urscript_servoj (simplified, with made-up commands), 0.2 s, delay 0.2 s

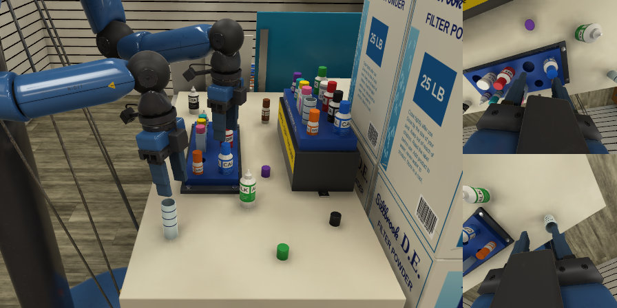R joints 2 -33 131 -4 -92 35, 261 -239 115, 12 -8 -99, -60 -80 -1, 48. L joints -40 12 94 0 -106 3, 405 -59 129, 0 1 -100, -61 -79 -1, 54. Torso joints 845. Base. Camera 235 -915 566, 18 85 -50, 98 -20 1
right: servoj([0.0330, -0.5675, 2.2948, -0.0764, -1.6067, 0.6095])
right: rq_move(125)
left: servoj([-0.7030, 0.2079, 1.6372, -0.0067, -1.8525, 0.0444])
left: rq_move(108)
set_torso([0.845])
set_base([0.000, 0.000, 0.0000])

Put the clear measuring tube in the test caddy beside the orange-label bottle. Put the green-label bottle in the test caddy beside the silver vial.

right: servoj([0.1902, -0.5938, 2.2986, -0.0780, -1.5763, 0.5290])
left: servoj([-0.8421, 0.4617, 1.2601, -0.0054, -1.7171, -0.0881])
set_base([0.000, 0.000, -0.0001])
